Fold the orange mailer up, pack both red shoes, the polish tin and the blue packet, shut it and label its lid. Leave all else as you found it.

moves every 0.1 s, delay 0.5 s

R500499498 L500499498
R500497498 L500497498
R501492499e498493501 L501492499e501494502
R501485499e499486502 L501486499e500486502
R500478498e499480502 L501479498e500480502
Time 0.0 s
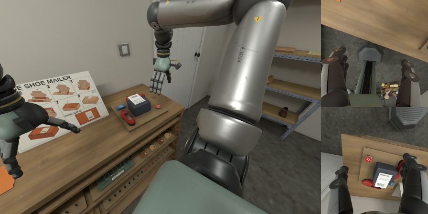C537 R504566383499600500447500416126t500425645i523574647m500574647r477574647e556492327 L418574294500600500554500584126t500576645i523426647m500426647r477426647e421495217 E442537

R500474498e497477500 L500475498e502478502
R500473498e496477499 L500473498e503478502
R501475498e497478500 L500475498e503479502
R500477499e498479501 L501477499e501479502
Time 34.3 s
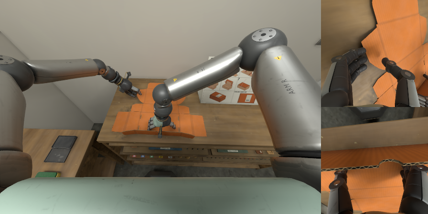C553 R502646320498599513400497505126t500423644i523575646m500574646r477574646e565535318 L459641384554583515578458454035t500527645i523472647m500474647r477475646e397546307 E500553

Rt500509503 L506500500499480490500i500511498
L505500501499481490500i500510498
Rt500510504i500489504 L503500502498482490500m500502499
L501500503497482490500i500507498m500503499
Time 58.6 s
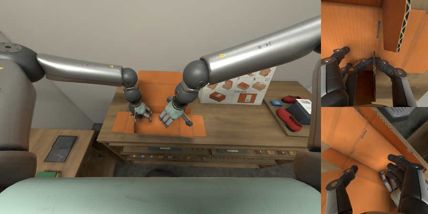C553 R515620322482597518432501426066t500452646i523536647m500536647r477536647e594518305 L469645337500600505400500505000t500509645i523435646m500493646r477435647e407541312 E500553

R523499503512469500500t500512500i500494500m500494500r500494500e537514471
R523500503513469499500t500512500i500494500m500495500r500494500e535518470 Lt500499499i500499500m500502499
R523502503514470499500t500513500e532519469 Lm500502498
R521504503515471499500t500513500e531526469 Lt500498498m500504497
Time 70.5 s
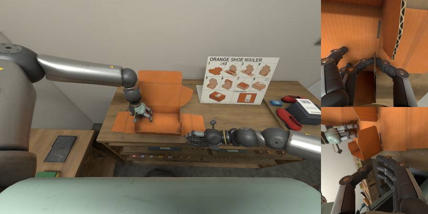C553 R535634295418552522551585487010t500485645i523513647m500513647r477513647e646558239 L469645337501600506400500505000t500509643i523432645m500493645r477434647e406541313 E500553

R497500519
R500499513 Lt500503497i500498498m500506497r500500501
R500499507 Lt500507497i500496497m500507496
R500500502i500501500 Lt500507497i500495497m500509496
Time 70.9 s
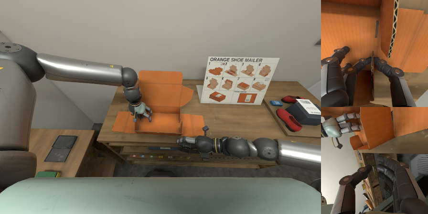C553 R523635294415547523546588488010t500485645i523513647m500513647r477513647e644563251 L469645337500600505400500505000t500505646i523435648m500489648r477434646e407541313 E500553

R504500495500498498500 Lt500506496i500492497m500511495
R512499489500495495500 Lt500504498i500490497m500512495
R524498488499493492500 Lt500500501i500494499m500510497
R533498491497493489500
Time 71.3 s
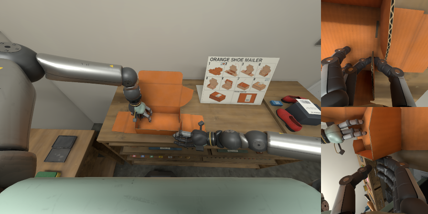C553 R522634301415547523545588487010t500485645i523512647m500513647r477513647e643564255 L469645337501600505400500505000t500507645i523436647m500491647r477434646e406541312 E500553

R524498496498495492500 Li500506503m500495503
Lm500494504r500501500
R499500500 Lm500493504r500502500
Li500511504m500493504r500503500
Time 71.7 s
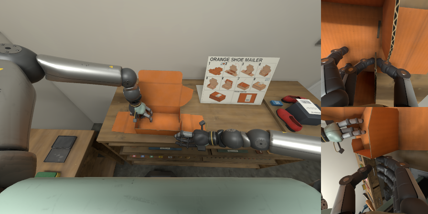C553 R526634298416551519550586489010t500485645i523513647m500513647r477513647e645560249 L469646337502600505400502505000t500513641i523429644m500497643r477434646e406542312 E500553

Li500512504m500492504r500501500
Li500514504
hold
R498499499
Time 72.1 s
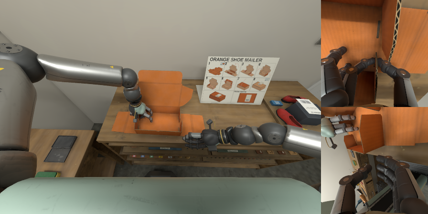C553 R534634297420558514558581491010t500485645i523513647m500513647r477513647e645558245 L469646337501600505400500505000t500512642i523429645m500495644r477434647e406541312 E500553

hold
hold
hold
R520499505500493493500t500496501i500504500m500504500r500504500
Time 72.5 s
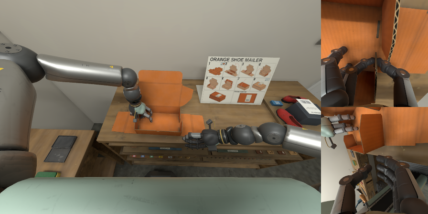C553 R534634297420559513558581491010t500485645i523513647m500513647r477513647e646558245 L469645337501600505400501505000t500512642i523430646m500495645r477436647e406541312 E500553

R542497511501486487500t500493501i500507500m500508500r500508500
R551497518500484485500t500490500i500510500m500510500r500511500
R548500521499483486500t500490500i500509500m500510500r500510500
R542505530499482487500e493493540
R534510538498482488500
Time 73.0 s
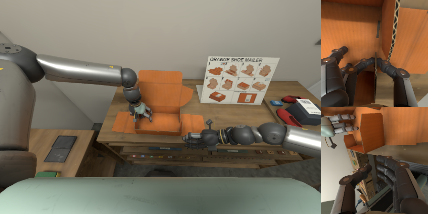C553 R535634296420559512559580491010t500485645i523513647m500513647r477513647e646558244 L469645337501600505400501505000t500512642i523431646m500495645r477435647e406541312 E500553

R528513544498485489500
R521515542498489492500
R512510526
R503503509500498498500
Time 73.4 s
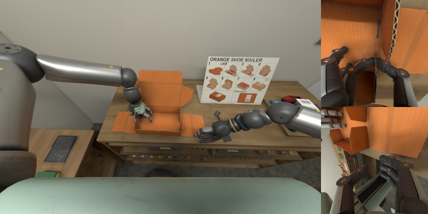C553 R556634304433574495574567508030t500476645i523523647m500523647r477524647e644555252 L469645337501600505400501505000t500512642i523431646m500494645r477435647e406542312 E500553

hold
hold
hold
R503506497
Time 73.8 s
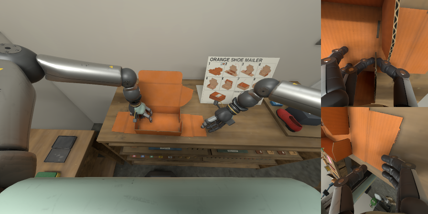C553 R567640321445582481579558521035t500473645i523525647m500526647r477526647e637554271 L469646337501600505400501505000t500512642i523431646m500494645r477435647e406541312 E500553

R507511494
R504508495
R497503498i500501500
R493502499i500503500
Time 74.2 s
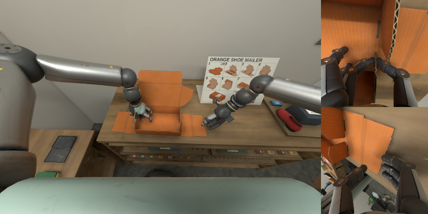C553 R568640322446582481579557522035t500473645i523525647m500526647r477526647e637554272 L469646337502600505400501505000t500512642i523431646m500494645r477435647e406542312 E500553

R491502499500499500500
R491502499i500504501
R493501499i500504501m500502501
R494498499
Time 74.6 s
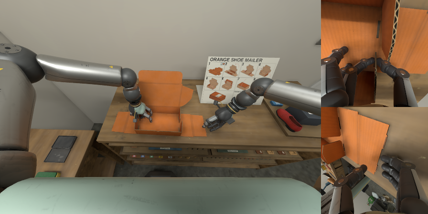C553 R570643321446582482579557522034t500473645i523523646m500524646r477525647e638555271 L469646337502600505400501505000t500512642i523431646m500494645r477435647e406542312 E500553

R495495500
R496493499501500501500i500501501
R497492499504500500500
R497493498509499500500i500496500
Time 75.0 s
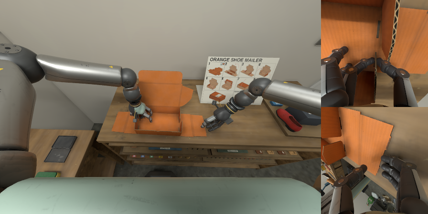C553 R567643321447583482580556522034t500473645i523525646m500525646r477525647e637555272 L469646337501600505400501505000t500512643i523431646m500494645r477435647e406542312 E500553

R497495497514499500500m500499500
R496498496517501500500i500494500
R495500496518502500500i500492499
R495501497518504500500
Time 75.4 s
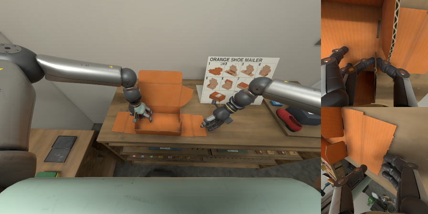C553 R567641320447583483580556523035t500473645i523530647m500526647r477525647e638554270 L469646337502600505400501505000t500512643i523432646m500494645r477435647e406541312 E500553

R495502497517505501500i500490498
R496501498510503502500i500489498
Ri500488498
Ri500488497
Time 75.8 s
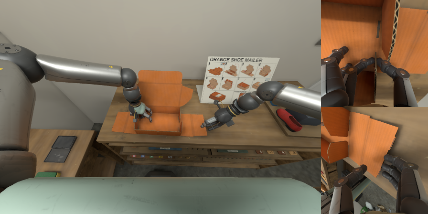C553 R566640319447585501580549533035t500473645i523531648m500525647r477525647e643555257 L469646337501600505400501505000t500512643i523432646m500494645r477435647e406542312 E500553

R496500500500499500500i500488497
Ri500488497
Ri500488497
Ri500488497
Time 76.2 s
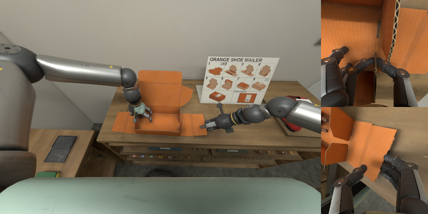C553 R566641319448583520582543537035t500473645i523530648m500525647r477525647e645556248 L469646337502600505400501505000t500512643i523432646m500494645r477435647e405542312 E500553

R496500499500500501500t500498500i500489497m500502500r500502500
R494500500501507505500t500497500i500492498m500504500r500504500
R492501500502515509500t500497500r500503500
R492500500501520510500
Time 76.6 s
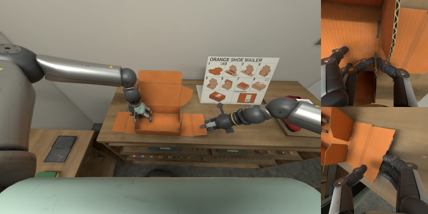C553 R566641319448583521583543537035t500473645i523528647m500525647r477525647e645556248 L469646337501600505400501505000t500512643i523432646m500494645r477435647e405542312 E500553

R493499501500520510500i500493499
R495499502500519510500i500494499
R497499502499519510500
R500500502498519510500i500496499
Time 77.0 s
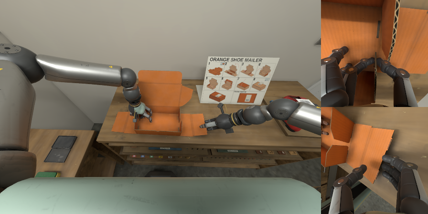C553 R565640320447581524583544533037t500472645i523526646m500527647r477527647e645556246 L469646337502600505400501505000t500512643i523432646m500494645r477435647e405542312 E500553

R502501503496517509500
R501502504491510507500i500500499
R499504504486502506500i500505501
R496504504484496506500i500506502
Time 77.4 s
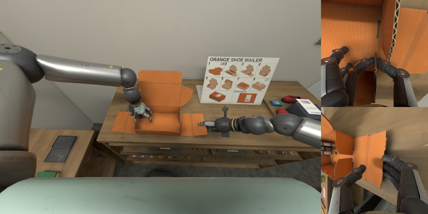C553 R564640321446572543582557506042t500470645i523525646m500529647r477529647e646556236 L469646337502600505400501505000t500512643i523432646m500494645r477435647e406542312 E500553

R492503503485491507500
R487502500488486507500i500503501r500502501
R484499497492483506500r500503501e496500532
R486489499496484502500
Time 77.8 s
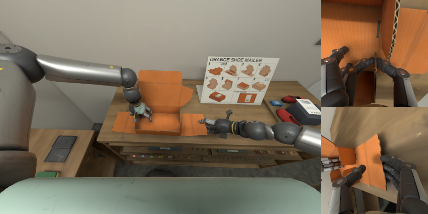C553 R565641323446571546573566484042t500470645i523523645m500529647r477528647e646556238 L469646337502600505400501505000t500512643i523432646m500494645r477435647e406542312 E500553

R489478502498486500500r500502500
R488471502500491502500
R486467501501497507500r500499500
R483466500502500513500m500499499r500499499
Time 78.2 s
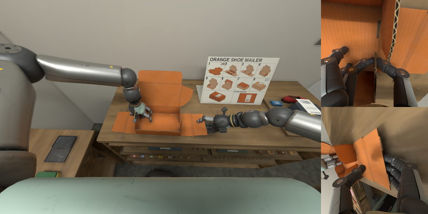C553 R561642322434571522569570481041t500470645i523528647m500529647r477528647e645557250 L469646337502600505400501505000t500512643i523432646m500494645r477435647e406542312 E500553

R479467501502500517500r500498499
R476470501502500520500
R474476501503500522500r500497500
R473481501503500524500m500499500
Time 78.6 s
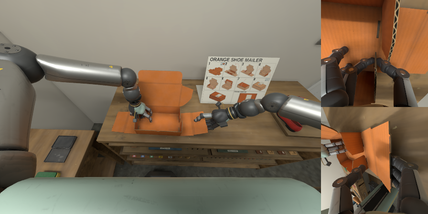C553 R555632322428569509569572492042t500470645i523529647m500530647r477531647e644555253 L469646337502600505400501505000t500512643i523432646m500494645r477435647e406541312 E500553

R474486501503500524500
R475492501502501522500
R477498500502501519500r500497499
R482504500502501513500
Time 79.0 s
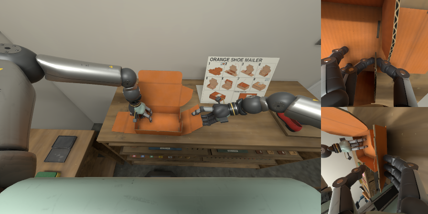C553 R546618323413548511548588494042t500470645i523529647m500530646r477531647e645556251 L469646337502600505400501505000t500512643i523432646m500494645r477435647e406542312 E500553

R489508500501501507500
R497513499500500502500e496504511
R503518499500500497500r500502501
R504518500500500493500
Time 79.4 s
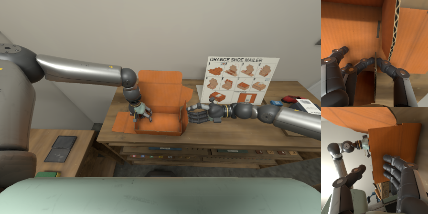C553 R535613323402517512517599498041t500470645i523529647m500529646r477529647e643561256 L469646337502600505400501505000t500512643i523432646m500494645r477435647e406542312 E500553

R502518500499500489500m500502501r500503502
R498517500498500486500r500505502
R495516500498500484500m500501501 Li500503501m500500501r500499500
R494515501499499482500m500500499r500508502 Li500506501m500499501
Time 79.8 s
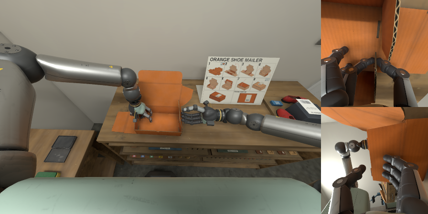C553 R533617323401509512509600499040t500470645i523529647m500528646r477526645e641563260 L469645337502600505400501505000t500512643i523432646m500494645r477435647e406541312 E500553

R492510501500497481500m500499500r500506501 Li500508501
R492505501501496480500 Li500509502m500498502
R492502500501496479500r500500499 Li500511502
R493501499501497479500 Li500513503m500497503
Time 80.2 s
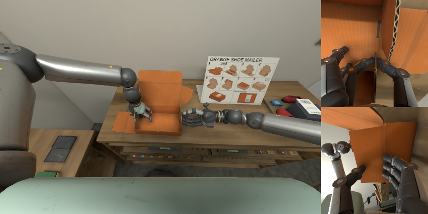C553 R534625324404525512525597497042t500469645i523529647m500530647r477523646e641561261 L469645337502600505400501505000t500512643i523432646m500494645r477435647e406541312 E500553

R493501499501499479500r500498500
R493501498501501479500t500503499r500499500
R493502498501501479500
R493503499501501479500e480482534
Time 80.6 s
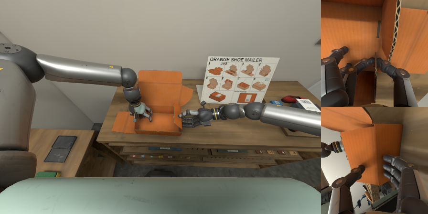C553 R531629324414550508550587499044t500468645i523529647m500529647r477531647e639557267 L469645337501600505400501505000t500512643i523432646m500494645r477435647e406541312 E500553

R493504500501501479500t500502500e475478538
R494505500501501479500
R494506500502502479500
R495508500502502479500
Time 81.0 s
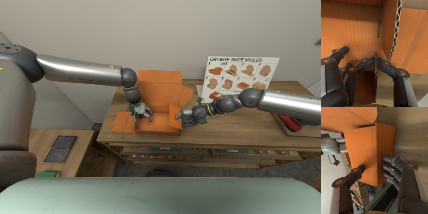C553 R529630324432573509573568500042t500469645i523529647m500529647r477529647e635552277 L469645337501600505400501505000t500512643i523433646m500495645r477435647e406541312 E500553

R496510500502502481500
R497508501501501488500t500499501
R498504500500501495500
Rt500498501
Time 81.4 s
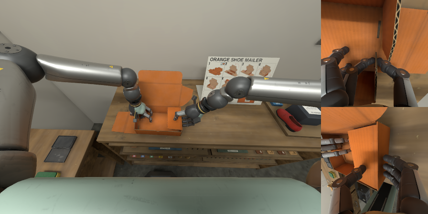C553 R528632324456589511590544499040t500471644i523529647m500529647r477529647e623544292 L469645337501600505400501505000t500512643i523434646m500495645r477435647e406541312 E500553

R501501499500500499500 Li500500501m500498500
R500502499500500498500i500498500m500497500r500498500 Lm500497500
R498507500500501492500t500501500i500494500m500494500r500495500 Lm500496500
R496512500501502487500t500501500r500495500 Li500502502m500497501
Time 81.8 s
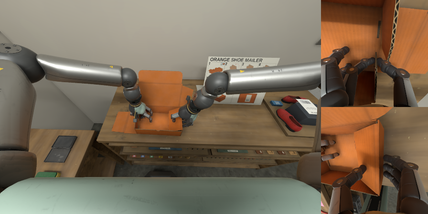C553 R527635324475596513597525498040t500471645i523529647m500529647r477529647e612540302 L470645337502600505400502505000t500512643i523434646m500495645r477435647e407541312 E500553

R497514500501502484500i500494500m500494500r500495500 Li500503502m500498502
R499514500500502484500i500499500m500499500r500495500 Li500506503m500500502
R502510500499501490500r500495500
R503506499500501496500t500509498i500495498m500494498r500497499
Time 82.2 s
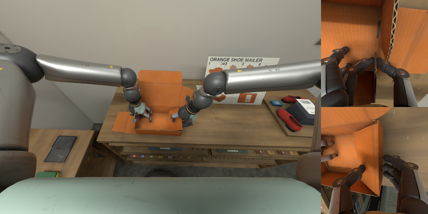C553 R527635324478597514597523497040t500469645i523528647m500528647r477528647e608539304 L469646337502600505400502505000t500511642i523433646m500493645r477435647e406542312 E500553

R504502499t500519494i500489496m500489496r500493497 Li500502499m500501500
R504501499500500499500t500526491i500486496m500486496r500489496 Lt500499501i500499498m500502501
R504500500 Li500497497
R504499500t500518493i500488497m500487496r500490497 Li500500498
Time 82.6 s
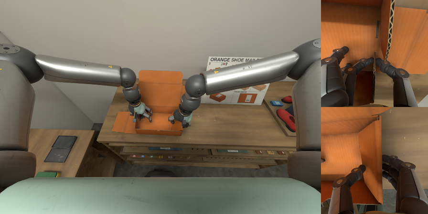C553 R527640324497599514600504495036t500469645i523524647m500524647r477524647e594538312 L470646337503600505400502505000t500511642i523433647m500493645r477435647e406542311 E500553

R504500499t500518493r500490497 Lt500499501i500501500
R505502499t500519493i500489497 Li500502501m500502501
R505504499m500489497r500492498
R506507499t500520492m500490497
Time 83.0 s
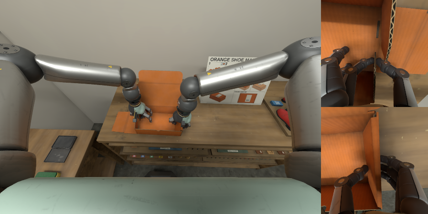C553 R528642324501599514600500494019t500480642i523517645m500517645r477517645e592538312 L469645337502600505400502505000t500511643i523433646m500493645r477435647e406541312 E500553

R506509499e501502500 Li500502502m500501500
R506511499 Li500503503
Li500505503
R506510499 Li500506503
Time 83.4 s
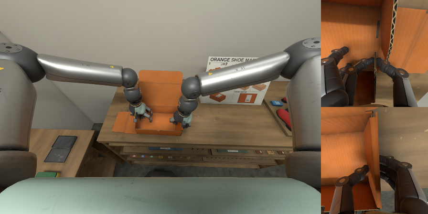C553 R529642324500599514600501495018t500479643i523515645m500515645r477515645e594538312 L470645337501600505400500505000t500511643i523433645m500493645r477435647e407541312 E500553

R506508499 Li500507502m500503499
R506505499 Li500509502m500504499
R506501499
R505499499
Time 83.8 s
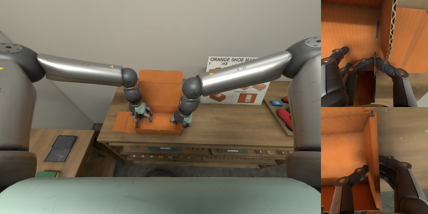C553 R529642325500599515600501495018t500479643i523515645m500514645r477514645e594538312 L470645337502600505400501505000t500510643i523433647m500493646r477435647e407541312 E500553

R505498499
hold
hold
hold
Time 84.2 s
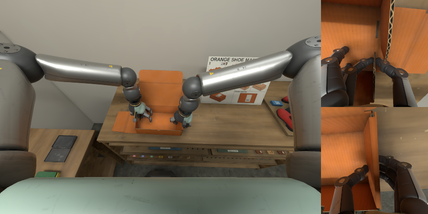C553 R529641324500599515600501495018t500479643i523514645m500514645r477514645e594537312 L470645337502600505400502505000t500510643i523433647m500493645r477435647e407541312 E500553

hold
hold
hold
R504504499
